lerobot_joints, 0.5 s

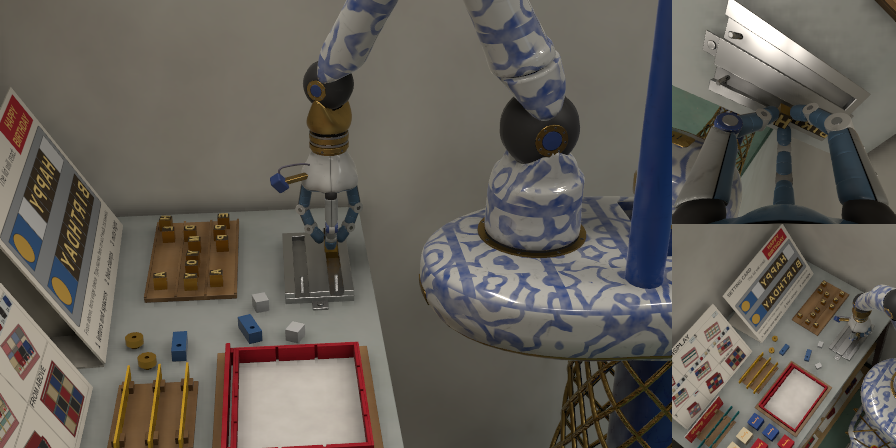R joints -5 18 -25 137 17 28 57, 354 -95 59, 1 1 -100, -2 -100 -1, 17, tips 0 -15 146, 15 8 147, -15 9 146. Torso joints 527. Base. Camera 454 1406 851, -6 -89 -46, -100 8 -2
{"j1.pos": -5.1, "j2.pos": 17.5, "j3.pos": -25.4, "j4.pos": 136.8, "j5.pos": 17.3, "j6.pos": 28.1, "j7.pos": 56.5, "grip.pos": 12, "thumb_x.pos": 0.0, "thumb_y.pos": -14.9, "thumb_z.pos": 146.0, "index_x.pos": 14.9, "index_y.pos": 8.4, "index_z.pos": 146.6, "middle_x.pos": -15.2, "middle_y.pos": 9.1, "middle_z.pos": 146.4, "t1.pos": 527.1, "forward.pos": 0.0, "left.pos": 0.0, "turn_left.pos": 0.0}

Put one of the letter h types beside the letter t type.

{"j1.pos": -4.1, "j2.pos": 18.6, "j3.pos": -24.6, "j4.pos": 137.6, "j5.pos": 18.5, "j6.pos": 26.6, "j7.pos": 55.2, "grip.pos": 2, "thumb_x.pos": 0.0, "thumb_y.pos": -7.8, "thumb_z.pos": 142.6, "index_x.pos": 2.7, "index_y.pos": 2.0, "index_z.pos": 140.3, "middle_x.pos": -2.4, "middle_y.pos": 3.7, "middle_z.pos": 140.3, "t1.pos": 527.2, "forward.pos": 0.0, "left.pos": 0.0, "turn_left.pos": 0.0}
